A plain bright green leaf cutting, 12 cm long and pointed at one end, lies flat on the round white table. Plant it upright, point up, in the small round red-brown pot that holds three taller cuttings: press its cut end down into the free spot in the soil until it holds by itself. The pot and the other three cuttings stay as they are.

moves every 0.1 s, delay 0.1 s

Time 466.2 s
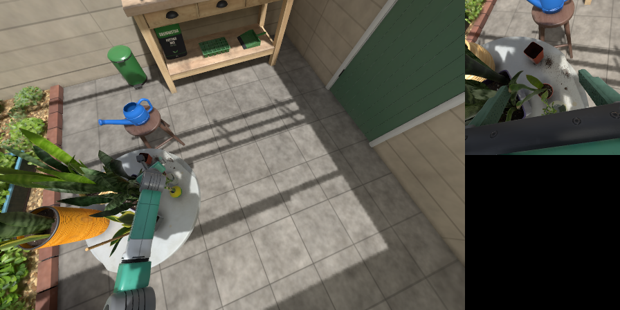C569 R399685309452572550572500570110e438621196

R502499501
R503500500
R503500500
R503500500
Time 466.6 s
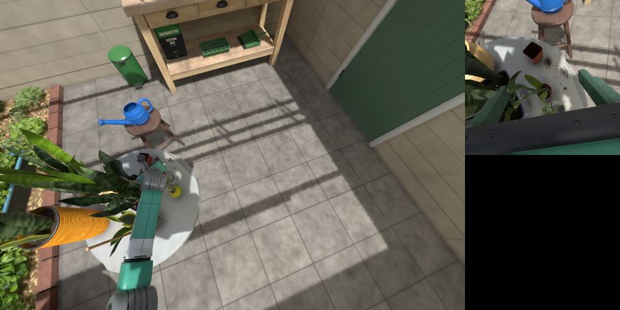C569 R400685309452572550572500570110e439622196

R503500501
R503500501
R502500501
R502500500
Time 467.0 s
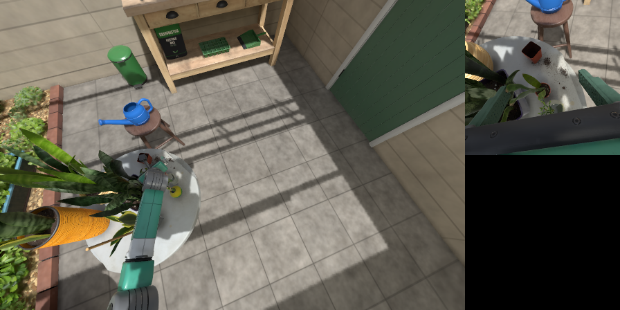C569 R401685310452572550572500570110e439622196

hold
hold
R501499498500501500500
R502498495500502500500
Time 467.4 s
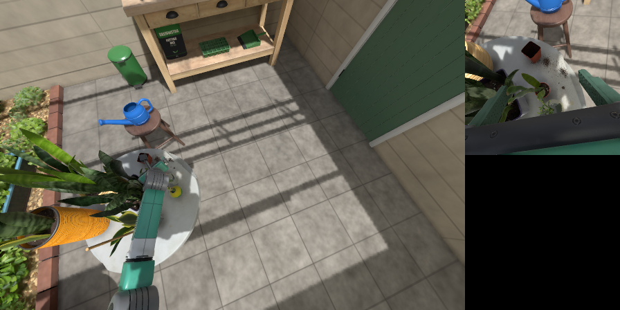C569 R402685310452572550572500570110e439622196

R503497492500504500500
R505497491500505500500
R507497491500507500500
R509498492500507500500
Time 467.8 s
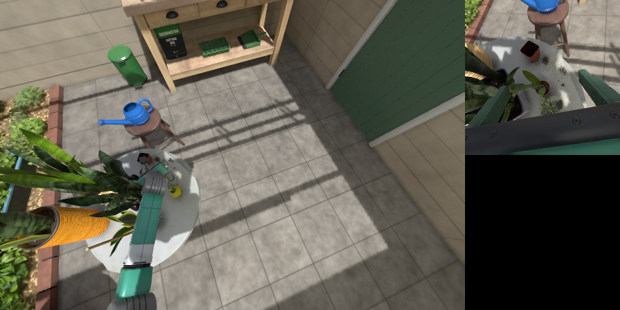C569 R403684307454572552575500566110e438622192

R508498492500507500500
R508498492500508500500
R506500492500510500500e492493486
R505501494500512499500e490489488
